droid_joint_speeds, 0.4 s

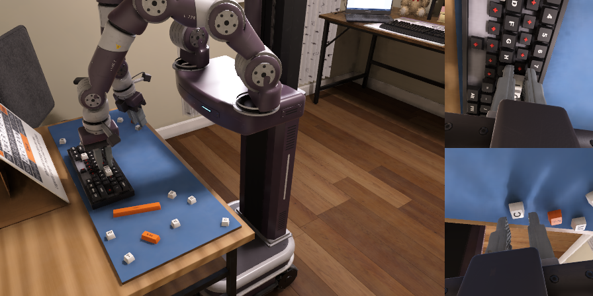R joints -3 20 36 118 -13 22 -6, 271 -198 797, -26 -10 -96, 37 -93 -1, 25. L joints -21 35 25 87 11 30 -80, 456 12 811, 1 -11 -99, -100 2 -1, 15. Torso joints 644. Base. Camera 623 906 1399, -45 -71 -54, -84 54 -1

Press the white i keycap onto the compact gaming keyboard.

[0.00, 0.03, 0.01, -0.02, -0.01, -0.01, 0.01, 0.73, 0.00, 0.01, 0.00, -0.01, 0.00, 0.01, 0.00, 0.88, -0.001, 0.000, 0.000, 0.000]
